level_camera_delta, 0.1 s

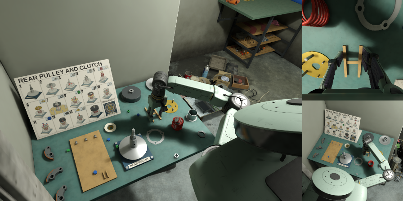R 82 829 712, 0 100 0, -90 0 -45, 51. Base. Camera 1699, 5 71 71, 100 -7 0

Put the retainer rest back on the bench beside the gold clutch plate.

R500499500500500500511 B500500500
